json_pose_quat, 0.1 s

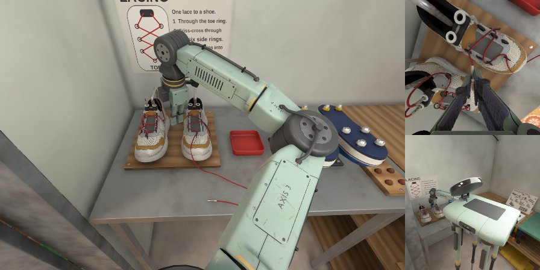R 755 -86 142, 17 3 -98, -95 -27 -18, 5. Base. Head -17 41. Camera 236 -25 516, 72 -22 -66, -29 -96 0
{"arm": {"position": [0.755, -0.086, 0.142], "rotation": [0.066, -0.796, 0.599, -0.060], "gripper": 0.005}, "base": [0.000, 0.000, 0.000], "head": [-0.299, 0.722]}

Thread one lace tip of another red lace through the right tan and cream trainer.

{"arm": {"position": [0.721, -0.067, 0.125], "rotation": [0.034, -0.886, 0.461, -0.027], "gripper": 0.000}}
